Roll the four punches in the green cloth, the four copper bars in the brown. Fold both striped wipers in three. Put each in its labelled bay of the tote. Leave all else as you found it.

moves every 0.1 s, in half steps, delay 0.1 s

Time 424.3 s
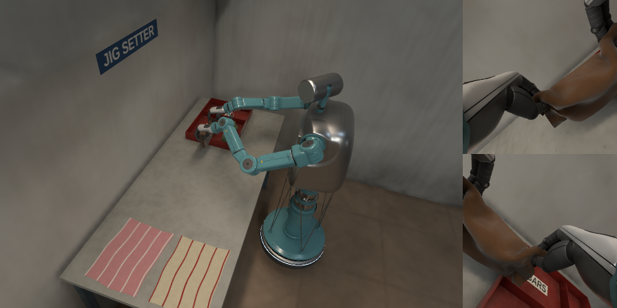C542 R491779639475597508408474529000t518543623i522558626m504552624e589754663 L477779595475596508592526471000t518456622i521441626m505446624e545760522

B501497500
hold
B501499500
B501499500
B501499500
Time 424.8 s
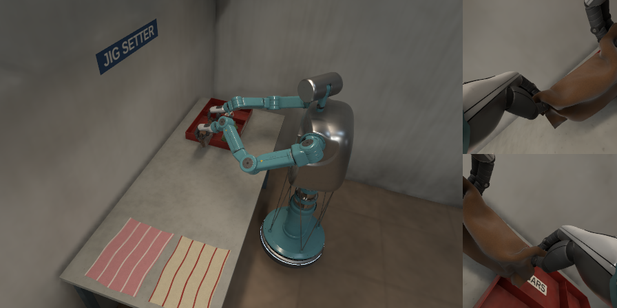C542 R491779641475597508408474529000t518543623i522558626m504552624e589754665 L477779597475596508592526471000t518456622i521441626m505446624e545760524

hold
hold
B500499501
hold
B500499500
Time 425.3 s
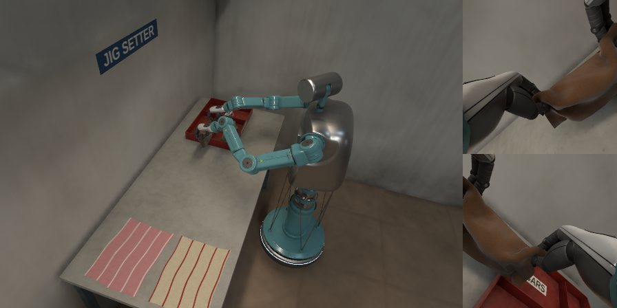C542 R491779641475597508408474529000t518543623i522558626m504552624e588754665 L476779597475596508592526471000t518456622i521441626m505446624e545760524

B500498499
hold
B501498500
B501497500
B501497500
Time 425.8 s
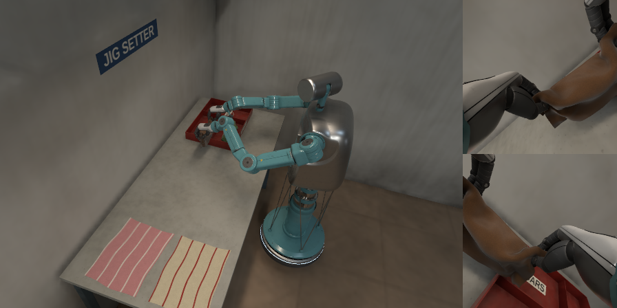C542 R491779642475597508408474529000t518543623i522558626m504552624e589754666 L477779598475596508592526471000t518456622i521441626m505446624e545760525

B501497500
B502496500
B502496500
B501496500
B501496500
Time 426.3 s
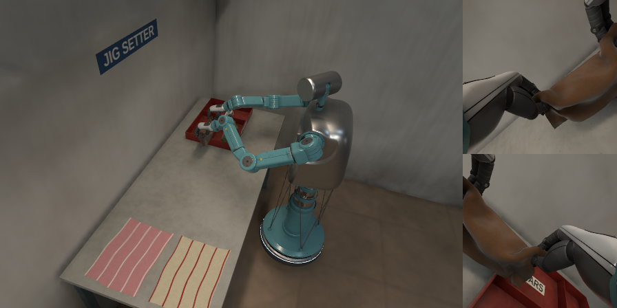C542 R491779644475597508408474529000t518543623i522558626m504552624e588754668 L477779600475596508592526471000t518456622i521441626m505446624e545760527

B502495501
B502495501
B502495500
B502495499
B501495500
